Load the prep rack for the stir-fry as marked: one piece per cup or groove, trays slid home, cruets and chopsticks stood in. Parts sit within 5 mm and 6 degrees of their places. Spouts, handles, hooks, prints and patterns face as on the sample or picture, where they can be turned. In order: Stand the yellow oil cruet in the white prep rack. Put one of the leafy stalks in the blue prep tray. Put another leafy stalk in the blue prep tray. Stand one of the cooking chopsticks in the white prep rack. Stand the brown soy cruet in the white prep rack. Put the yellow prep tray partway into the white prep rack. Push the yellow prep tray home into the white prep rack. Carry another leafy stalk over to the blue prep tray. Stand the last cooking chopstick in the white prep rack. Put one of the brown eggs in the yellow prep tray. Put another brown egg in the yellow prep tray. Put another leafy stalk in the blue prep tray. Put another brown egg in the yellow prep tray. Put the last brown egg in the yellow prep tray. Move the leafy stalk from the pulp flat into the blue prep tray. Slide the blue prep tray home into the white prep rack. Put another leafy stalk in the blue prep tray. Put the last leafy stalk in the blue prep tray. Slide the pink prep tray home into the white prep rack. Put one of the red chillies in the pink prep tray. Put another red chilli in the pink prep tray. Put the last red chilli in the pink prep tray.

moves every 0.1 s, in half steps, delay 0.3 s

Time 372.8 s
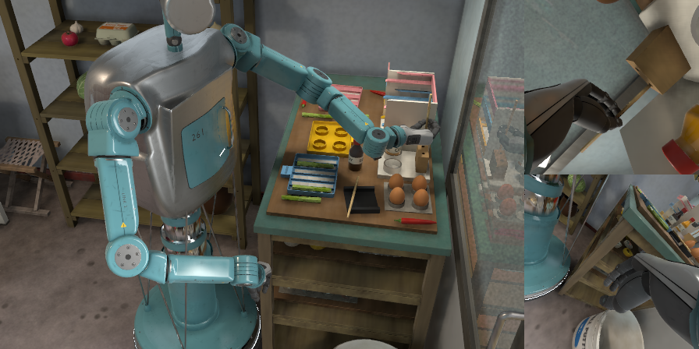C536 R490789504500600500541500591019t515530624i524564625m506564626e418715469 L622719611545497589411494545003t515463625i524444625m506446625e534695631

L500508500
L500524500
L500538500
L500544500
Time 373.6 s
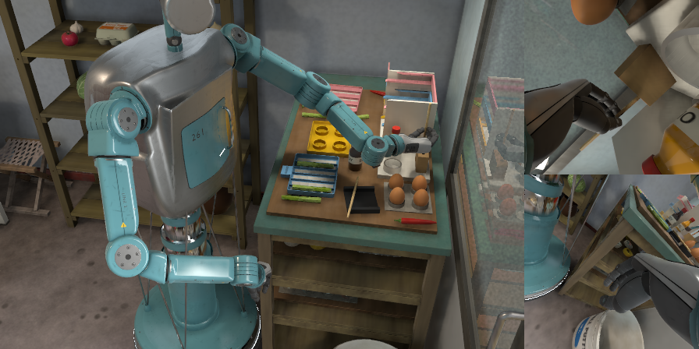C536 R490789504500600500541500591019t515530624i524564625m506564626e418715469 L622728611545497589411494545003t515463624i524444625m506445625e533697628

hold
hold
Lt500496499i500502500m500502500
Lt500499500i500501500m500501500
Lt500501500i500499500m500499500
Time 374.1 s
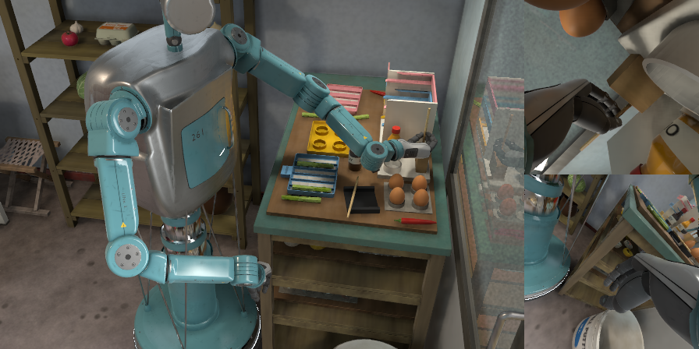C536 R490788504500600500541500591019t515530624i524564625m506564626e418715469 L622731611545497589411494545003t515463624i524444625m506445625e532699626

Lt500502500i500498500m500498500
Lt500502500i500497500m500497500
Lt500503500i500497500m500497500
Lt500505500i500495500m500494500
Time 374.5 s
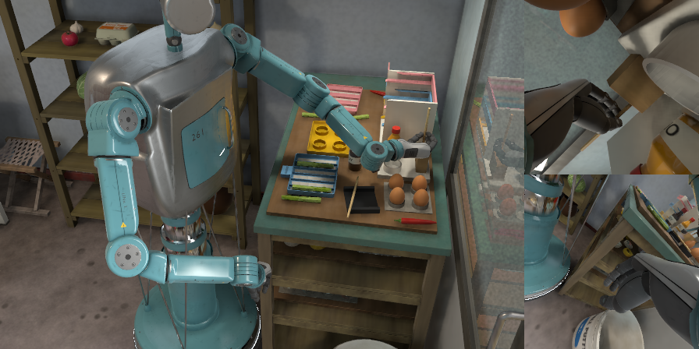C536 R490789504500600500541500591019t515530624i524564625m506564626e418715469 L622731611545497589411494545005t515464625i524444626m507445626e532699626

hold
hold
Lt501501500
Li500499500
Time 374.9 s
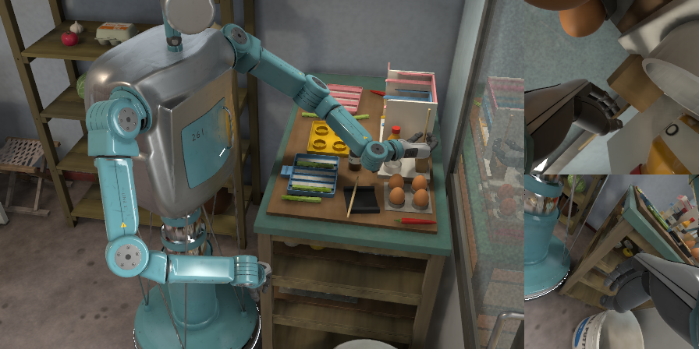C536 R490789504500600500541500591019t515530624i524564625m506564626e418715469 L622731611545497589411494545011t514467625i524440626m507441626e532699626

hold
L494500490
L486500474
L477498454493500504500e502500486
L469494440478500511500e503496488
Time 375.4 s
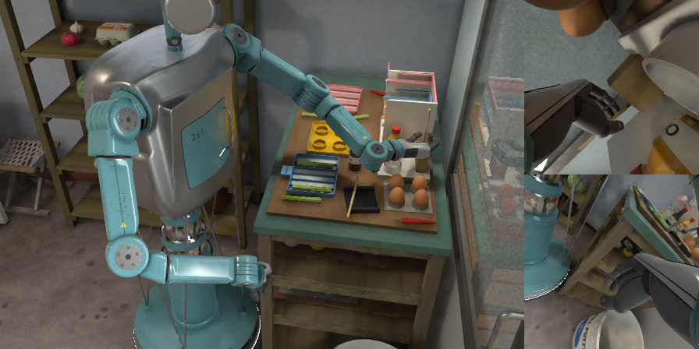C536 R490789504500600500541500591019t515530624i524564625m506564626e418715469 L621731611545497589411494545018t515470625i524437626m507437626e532699626

L457486428465500515500t500505500i500496500m500495500e501498496
L442474422455500521500t500510500i500490500m500490500e499500502
L433466426450500524500e500500508
L427460439450500524500
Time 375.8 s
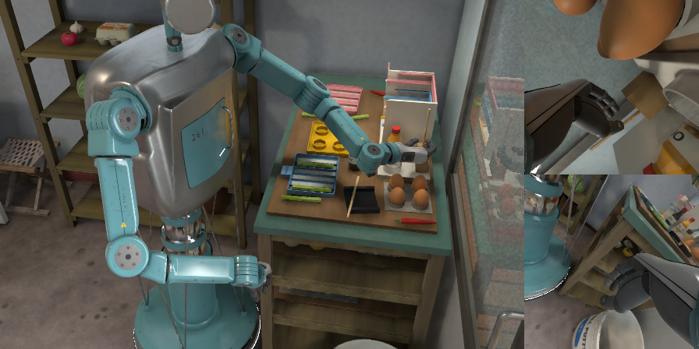C536 R490788504500600500541500591019t515530624i524564625m506564626e418715469 L616731600545510589411494546018t515470625i524437626m507437626e532699624

L422460460450500526500
L417462486450500526500
L414470512450500526500
L413474537449498528500
